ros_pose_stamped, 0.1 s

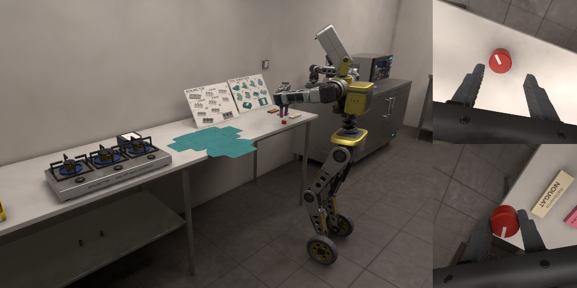R 331 -300 169, 0 0 -100, 82 57 0, 35. L 443 -71 68, 0 0 -100, 7 100 0, 54. Base. Camera -501 1872 702, 59 -72 -37, -78 -62 -3
right_pose: {position: {x: 0.3306, y: -0.3004, z: 0.1695}, orientation: {x: 0.466, y: 0.885, z: 0.000, w: 0.000}}
right_gripper: {position: 0.0347}
left_pose: {position: {x: 0.4432, y: -0.0710, z: 0.0677}, orientation: {x: -0.035, y: -0.999, z: -0.001, w: 0.002}}
left_gripper: {position: 0.0540}
base: {forward: 0.0000, left: 0.0000, turn_left: 0.000}

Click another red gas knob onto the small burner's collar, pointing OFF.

right_pose: {position: {x: 0.3305, y: -0.3005, z: 0.1696}, orientation: {x: 0.466, y: 0.885, z: 0.000, w: 0.000}}
right_gripper: {position: 0.0000}
left_pose: {position: {x: 0.4439, y: -0.0711, z: 0.0668}, orientation: {x: -0.037, y: -0.999, z: 0.001, w: -0.001}}
